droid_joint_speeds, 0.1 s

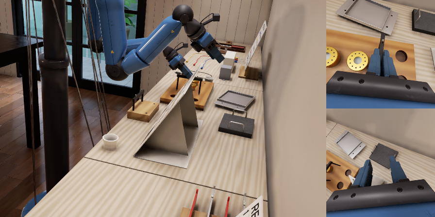R joints 25 1 141 22 -97 163, 490 -315 320, 74 6 -67, 8 -100 -1, 42. L joints -12 -5 106 18 -54 156, 543 57 125, 65 -40 -64, -53 -85 0, 9. Torso joints 801. Base. Camera -82 -1451 603, 29 88 -38, 96 -27 10

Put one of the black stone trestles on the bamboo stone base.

[0.00, 0.00, 0.00, 0.00, 0.00, 0.00, 0.55, 0.00, 0.00, -0.07, 0.01, 0.07, -0.02, 1.00, 0.000, 0.000, 0.000, 0.00]
